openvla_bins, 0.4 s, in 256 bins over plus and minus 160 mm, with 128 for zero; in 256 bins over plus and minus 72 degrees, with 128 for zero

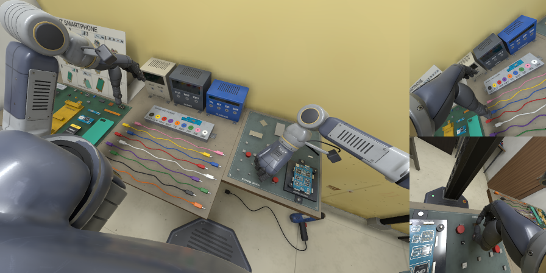R 211 134 569, -3 58 81, -79 48 -37, 0, tips 18 36 106, 19 54 108, 6 44 68, -9 41 61, -22 40 55. L -229 -148 505, 0 56 83, -37 77 -52, 96, tips 15 12 123, 21 -106 124, 4 -106 125, -13 -107 122, -28 -104 102. Base. Camera 571, 0 -56 -83

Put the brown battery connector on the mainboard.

186 137 117 128 166 183 0 128 128 128 128 128 128 128 128 128 128 128 128 128 128 128 128 128 128 128 128 128 255 128 128 128 128 128 128 128 128 128 128 128 128 128 128 128 128 128 128
